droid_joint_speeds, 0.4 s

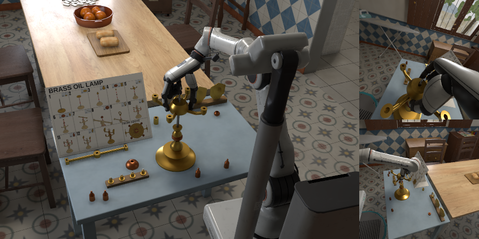R joints -3 25 83 8 104 -116, 554 181 1027, -34 4 -94, 9 100 1, 46, tips 21 20 176, 21 112 178, 9 64 89, -14 60 80, -31 59 72. Torso joints 462. Camera -686 578 1975, 75 -24 -62, -27 -96 5

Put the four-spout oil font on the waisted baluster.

[0.00, 0.12, 0.19, 0.17, -0.31, -0.07, 0.77, 0.000, 0.000, 0.000, 0.000, 0.000, 0.000, 0.000, 0.000, 0.000, 0.000, 0.000, 0.000, 0.000, 0.000, 0.000, 0.000]
